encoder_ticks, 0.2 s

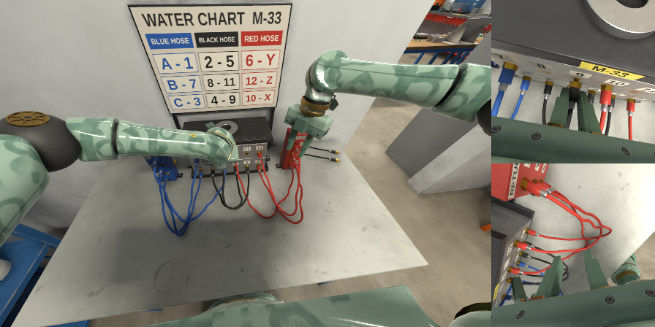R joints 105 44 -100 95 138 -100 131, 478 -205 235, -11 14 -98, -77 -64 -1, 32. L joints 95 13 -111 92 75 -80 116, 555 27 131, 55 0 -84, 1 -100 0, 14. Torso joints 365. Base. Camera 133 -9 579, 66 -8 -74, -12 -99 0
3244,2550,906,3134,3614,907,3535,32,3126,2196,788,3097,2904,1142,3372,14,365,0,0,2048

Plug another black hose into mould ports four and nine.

3241,2547,906,3126,3615,906,3530,32,3119,2189,794,3062,2902,1159,3341,0,365,0,0,2048
